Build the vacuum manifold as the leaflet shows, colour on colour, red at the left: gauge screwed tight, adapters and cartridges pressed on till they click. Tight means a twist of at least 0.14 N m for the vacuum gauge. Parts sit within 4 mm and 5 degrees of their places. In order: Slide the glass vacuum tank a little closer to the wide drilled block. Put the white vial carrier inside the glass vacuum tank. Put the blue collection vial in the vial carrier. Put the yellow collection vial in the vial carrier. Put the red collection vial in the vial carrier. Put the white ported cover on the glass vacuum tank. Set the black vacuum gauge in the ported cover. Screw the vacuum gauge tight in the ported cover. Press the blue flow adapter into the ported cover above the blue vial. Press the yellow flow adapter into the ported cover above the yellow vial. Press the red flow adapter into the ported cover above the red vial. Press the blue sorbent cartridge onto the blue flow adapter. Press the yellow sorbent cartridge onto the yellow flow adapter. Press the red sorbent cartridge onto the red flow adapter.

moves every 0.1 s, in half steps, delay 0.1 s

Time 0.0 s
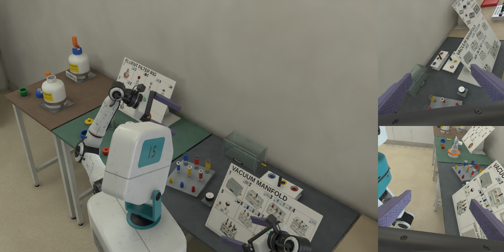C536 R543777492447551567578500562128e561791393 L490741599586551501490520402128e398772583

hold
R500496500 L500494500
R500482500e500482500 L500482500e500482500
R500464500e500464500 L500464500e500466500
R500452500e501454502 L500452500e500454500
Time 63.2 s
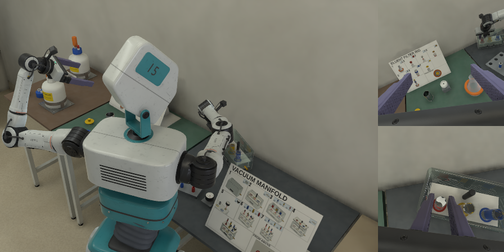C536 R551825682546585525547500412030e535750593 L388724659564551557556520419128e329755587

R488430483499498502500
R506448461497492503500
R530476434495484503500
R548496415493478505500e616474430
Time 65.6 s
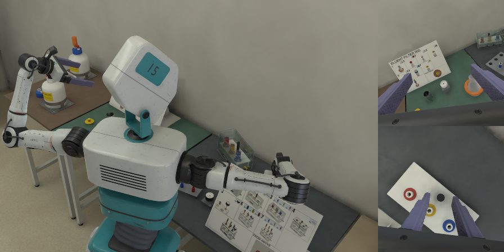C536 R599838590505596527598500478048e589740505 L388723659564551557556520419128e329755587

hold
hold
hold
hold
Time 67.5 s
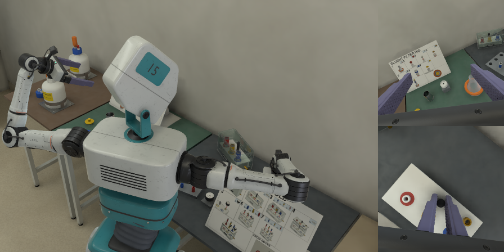C536 R598833595507596527597500476017e589740507 L388723659564551557556520419128e329755587

R466416558500512500500e506484543 Le498500499
R460426565500512500500
R455434572500512500500
R450452578499514502500
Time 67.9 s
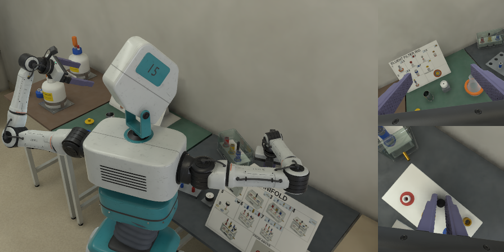C536 R590816607509596526595500467017e590737516 L388723659564551557556520419128e328755587

R449466585502514501500
R445482587500512500500
R444492588500512500500e477488602
R443496590500512500500e468486603
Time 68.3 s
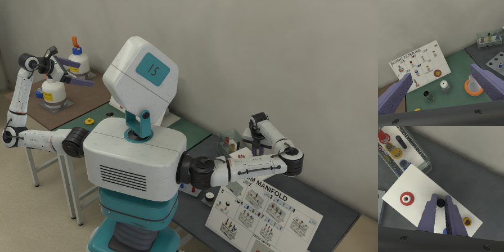C536 R579808625512596525591500458017e589735536 L388723659564551557556520419128e328755587

R444496591503510500500
R443498590502510501500
R444498588502512501500
R444496588502512501500
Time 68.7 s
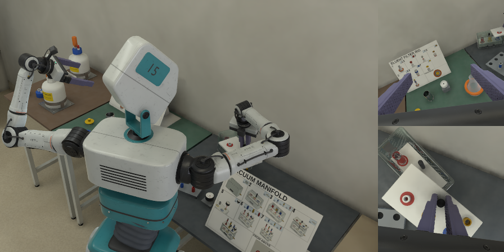C536 R567808645514596523587500450017e580733558 L388723659564551557556520419128e328755587

R448496584501510498500
R457498568501508498500
R468498549503506500500
R484498526
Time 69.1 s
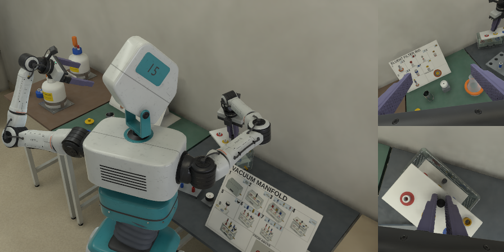C536 R555808663516596522582499443017e566734576 L388724659564551557556520419128e328755587

hold
R503496500500500500500
hold
hold
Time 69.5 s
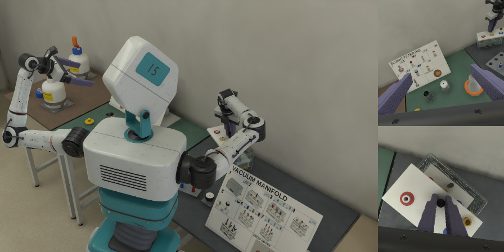C536 R553808666516596523581500442017e563735579 L388723659564551557556520419128e328755587

R518500507
R539502516
R550502520
R548504521
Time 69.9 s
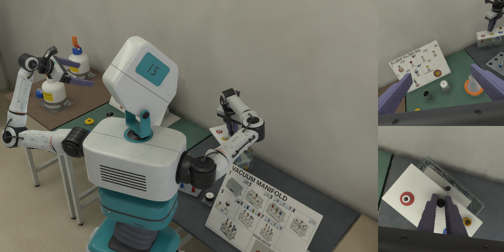C536 R558808668516596522581500442017e563736579 L388723659564551557556520419128e328755587

R540508517
R531512512
R518512507
R506512502
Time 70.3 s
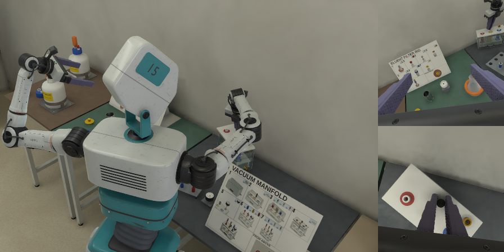C536 R566811671516596522581500442017e560738582 L388724659564551557556520419128e328755587

R500510500
R498510499
R500508500
R500508500
